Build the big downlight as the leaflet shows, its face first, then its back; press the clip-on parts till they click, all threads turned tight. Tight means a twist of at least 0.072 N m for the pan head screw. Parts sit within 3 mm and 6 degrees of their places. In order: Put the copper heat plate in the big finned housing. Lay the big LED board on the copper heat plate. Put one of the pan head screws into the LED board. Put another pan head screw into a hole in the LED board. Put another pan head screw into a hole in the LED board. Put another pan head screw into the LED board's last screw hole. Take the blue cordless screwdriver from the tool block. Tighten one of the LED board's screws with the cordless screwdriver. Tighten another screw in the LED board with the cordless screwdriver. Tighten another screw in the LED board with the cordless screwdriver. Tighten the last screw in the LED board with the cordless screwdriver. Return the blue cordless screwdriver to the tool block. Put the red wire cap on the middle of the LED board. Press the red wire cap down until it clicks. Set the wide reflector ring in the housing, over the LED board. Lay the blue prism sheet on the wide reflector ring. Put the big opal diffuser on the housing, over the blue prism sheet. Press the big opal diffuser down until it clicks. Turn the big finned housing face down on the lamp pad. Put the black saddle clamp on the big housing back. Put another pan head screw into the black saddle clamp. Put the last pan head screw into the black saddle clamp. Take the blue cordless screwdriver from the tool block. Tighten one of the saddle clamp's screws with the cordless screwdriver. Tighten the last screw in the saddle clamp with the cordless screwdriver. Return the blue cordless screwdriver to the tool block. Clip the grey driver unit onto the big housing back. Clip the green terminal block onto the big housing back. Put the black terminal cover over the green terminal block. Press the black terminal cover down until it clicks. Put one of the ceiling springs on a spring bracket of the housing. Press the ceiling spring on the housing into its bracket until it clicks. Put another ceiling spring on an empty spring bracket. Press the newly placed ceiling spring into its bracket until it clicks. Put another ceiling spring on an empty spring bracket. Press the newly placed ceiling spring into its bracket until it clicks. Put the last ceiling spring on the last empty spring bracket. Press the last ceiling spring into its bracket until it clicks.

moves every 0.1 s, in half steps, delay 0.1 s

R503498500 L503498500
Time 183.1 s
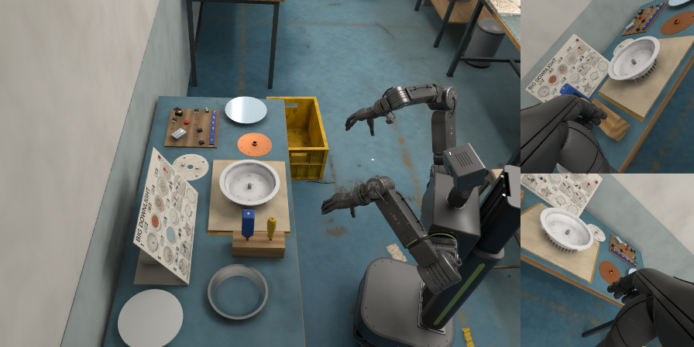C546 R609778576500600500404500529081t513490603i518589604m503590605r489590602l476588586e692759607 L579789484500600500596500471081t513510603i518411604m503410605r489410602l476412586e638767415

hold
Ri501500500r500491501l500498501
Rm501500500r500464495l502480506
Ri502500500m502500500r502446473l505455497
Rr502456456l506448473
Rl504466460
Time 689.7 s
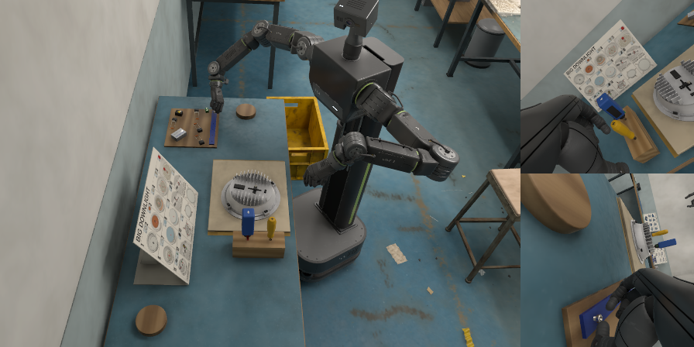C546 R458844676462588471550493413007t514525590i515554592m505536562r491533556l481534549e516758714 L556767496500600500599500511025t513487605i513435605m505464563r492466555l482467550e652739497

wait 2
R501500501
R501504501
R501508499e504516499
R501510499e507518499
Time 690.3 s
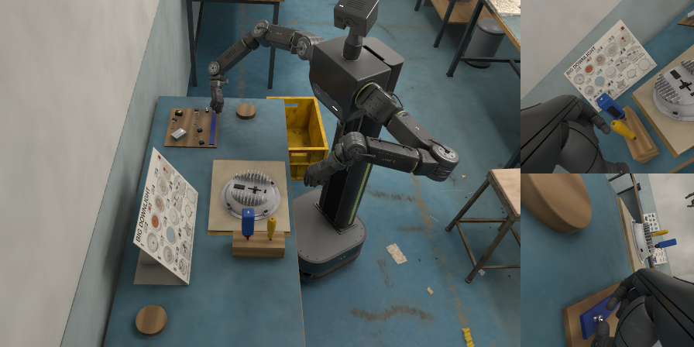C546 R458845676462588471550493413007t514525590i515554592m505536562r491533556l481534549e516759714 L556767496500600500599500511025t513487605i513435605m505464563r492466555l482467550e652739497

R503508500e508518500
R501506501500502500500
R501504501
hold
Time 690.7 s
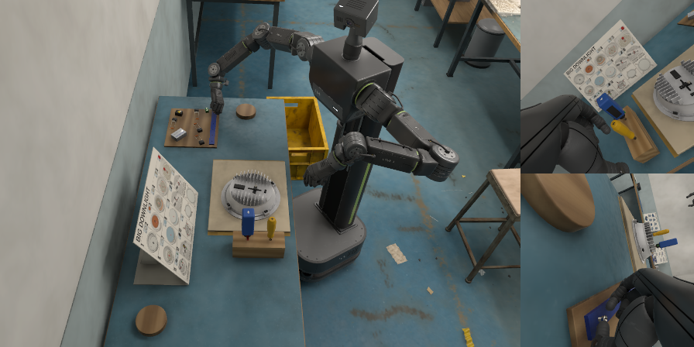C546 R458846676462588472549493413007t514525590i515554592m505536562r491533556l481534549e517761714 L556767496500600500599500511025t513487605i513435605m505464563r492466555l482467550e652739497

R501502499
R503502500e506512500
R503504500
hold
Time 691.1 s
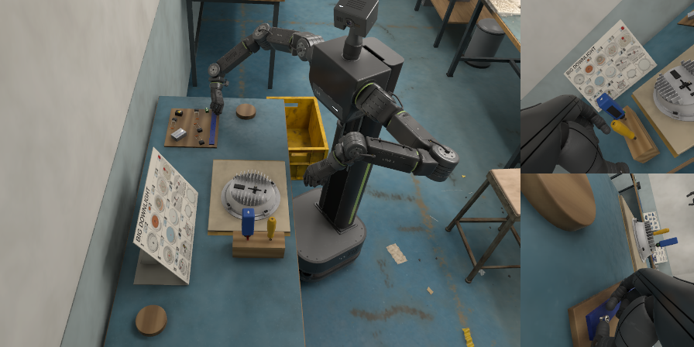C546 R458847676462588472549493413007t514525590i515554592m505536562r491533556l481534549e518763714 L556767496500600500599500511025t513487605i513435605m505464563r492466555l482467550e652739497

R501504501
hold
R501498501t501500501
Ri500499500
Rt502500501
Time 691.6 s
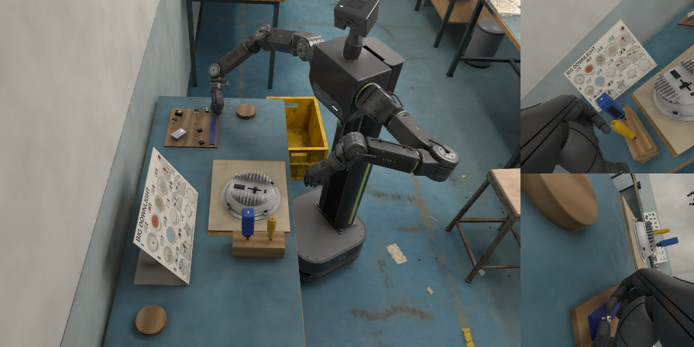C546 R458847676462588472549493413007t514526590i515554592m505536562r491533556l481534549e518763714 L556767495500600500599500511025t513487605i513435605m505464563r492466555l482467550e652739497

Rt502499501
R503500500
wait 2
R500500500
R500498500
R500496500
Re507508501
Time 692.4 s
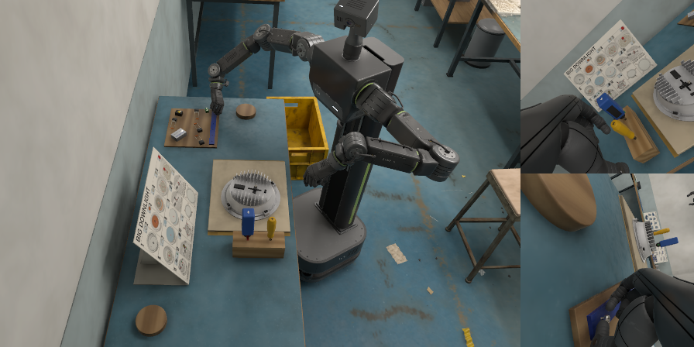C546 R458847676462588472549493413006t515526591i515553592m505536562r491533556l481534549e518763714 L556767496500600500599500511025t513487605i513435605m505464563r492466555l482467550e652739497

hold
hold
Rt499500500
hold
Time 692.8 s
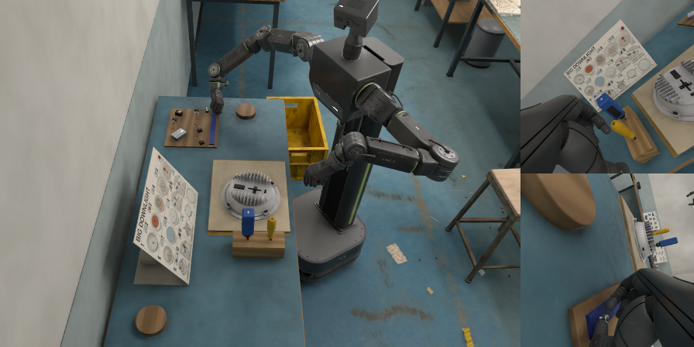C546 R458846676462588472549493413007t515525591i515553592m505536562r491533556l481534549e519764714 L556767496500600500599500511025t513487605i513435605m505464563r492466555l482467550e652739497

Rl501499501
Rt500505499i501495500
hold
Ri500495500
Rt500502500i500495500
Ri500495500
